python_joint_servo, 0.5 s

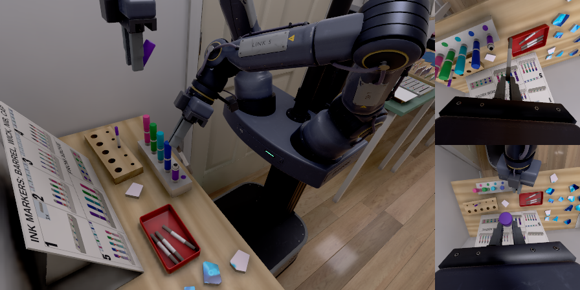R joints -31 44 -14 40 -9 103 23, 552 -68 400, 0 1 -100, 7 100 1, 19. L joints -10 43 40 106 -84 61 66, 490 -17 209, 57 1 -82, 37 89 27, 8. Torso joints 531. Base. Camera 760 401 631, -54 -54 -65, -77 62 12
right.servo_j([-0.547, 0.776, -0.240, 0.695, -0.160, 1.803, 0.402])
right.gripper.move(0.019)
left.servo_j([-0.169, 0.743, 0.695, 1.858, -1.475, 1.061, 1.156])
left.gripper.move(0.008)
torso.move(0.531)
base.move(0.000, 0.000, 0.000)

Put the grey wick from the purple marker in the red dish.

right.servo_j([-0.547, 0.775, -0.241, 0.696, -0.160, 1.803, 0.402])
right.gripper.move(0.000)
left.servo_j([-0.137, 0.977, 0.600, 1.517, -1.332, 1.260, 0.306])
left.gripper.move(0.000)
base.move(0.000, 0.000, 0.001)
